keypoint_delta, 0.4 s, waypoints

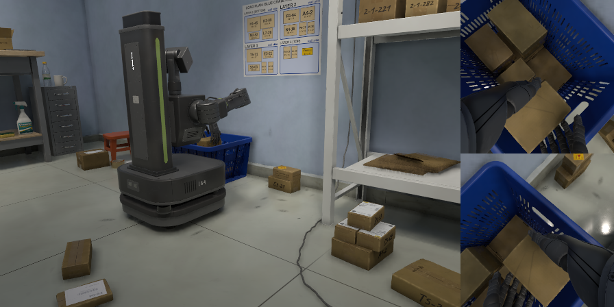R -136 364 2144, -49 60 63, 55 78 -30, 22, tips 58 74 73, 26 105 94, 5 112 100, -17 106 96, -37 89 83. L -146 363 2154, 67 59 -45, 33 -78 -52, 17, tips 50 -79 70, 26 -104 95, 5 -112 100, -17 -107 96, -37 -88 83. Base. Camera 673, -1 22 97, 100 3 0

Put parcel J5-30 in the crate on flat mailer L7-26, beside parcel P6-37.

R496603501508506498491484508t500500500i499494504m500494504r501492503l501497501 L502603497496507505507484489t500500500i498506503m499508504r499498497l502504502 B500500500
